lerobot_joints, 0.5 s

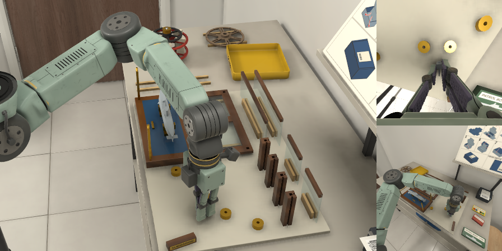R joints -36 105 87 112 75 87 -97, 646 -167 42, 0 0 -100, 35 -94 0, 11. Torso joints 565. Base. Camera 458 -913 891, 16 76 -62, 98 -20 0
{"j1.pos": -35.9, "j2.pos": 104.6, "j3.pos": 86.9, "j4.pos": 112.3, "j5.pos": 75.2, "j6.pos": 87.2, "j7.pos": -97.2, "grip.pos": 9, "t1.pos": 565.3, "forward.pos": 0.0, "left.pos": 0.0, "turn_left.pos": 0.0}

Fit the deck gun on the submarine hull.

{"j1.pos": -49.3, "j2.pos": 104.8, "j3.pos": 76.9, "j4.pos": 116.5, "j5.pos": 70.9, "j6.pos": 94.4, "j7.pos": -66.6, "grip.pos": 0, "t1.pos": 565.3, "forward.pos": 0.0, "left.pos": 0.0, "turn_left.pos": 0.0}
